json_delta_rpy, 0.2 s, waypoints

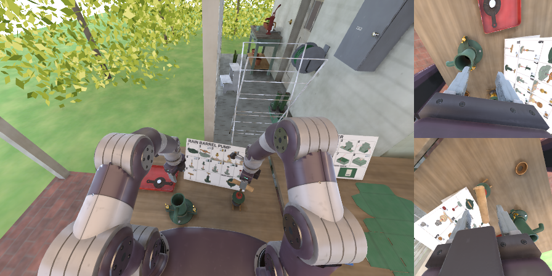R 391 -146 288, 0 0 -100, -91 40 0, 60. L 392 184 301, 0 0 -100, 91 -41 0, 60. Base. Camera 22 7 959, 69 6 -72, 9 -100 0

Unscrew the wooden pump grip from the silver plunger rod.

{"right": {"position": {"x": 1.9, "y": 2.1, "z": -23.4}, "rotation": {"roll": 0.0, "pitch": 0.0, "yaw": -0.4}}, "left": {"position": {"x": 0.0, "y": 0.1, "z": -0.1}}, "base": {"forward": 0.1, "left": 0.0, "turn_left": 0.0}}
